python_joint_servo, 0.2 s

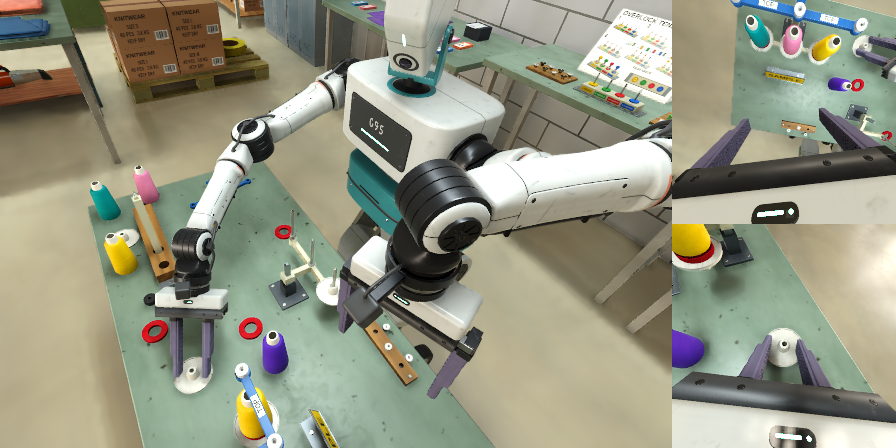R joints 75 -3 -92 42 -90 42 -16, 650 125 753, 33 51 -80, 84 -54 0, 45. L joints -14 132 21 95 -49 88 -142, 409 390 1048, 0 0 -100, 34 -94 0, 128. Torso joints 275. Base. Camera 610 525 1499, -42 -58 -70, -84 53 6
right.servo_j([1.317, -0.054, -1.602, 0.736, -1.565, 0.741, -0.275])
right.gripper.move(0.045)
left.servo_j([-0.239, 2.303, 0.359, 1.663, -0.862, 1.543, -2.486])
left.gripper.move(0.128)
torso.move(0.275)
base.move(0.000, 0.000, 0.000)

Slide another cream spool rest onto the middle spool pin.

right.servo_j([1.317, -0.055, -1.602, 0.733, -1.565, 0.741, -0.277])
right.gripper.move(0.005)
